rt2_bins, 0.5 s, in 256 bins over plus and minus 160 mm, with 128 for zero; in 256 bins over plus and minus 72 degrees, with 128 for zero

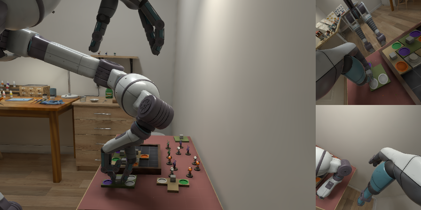R 653 -234 1214, 0 0 -100, 100 0 0, 119, tips 21 -14 152, 30 130 154, 6 130 155. L 615 -105 813, 0 0 -100, 100 -4 0, 5, tips 21 -39 153, 24 -75 155, 8 -54 93. Base. Camera 726 -764 1181, 1 98 -19, 100 -1 3

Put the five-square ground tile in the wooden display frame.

0 128 128 128 128 128 128 0 128 128 128 128 128 128 128 128 128 128 128 148 128 128 128 255 128 126 127 128 129 127 128 128 124 128 128 128
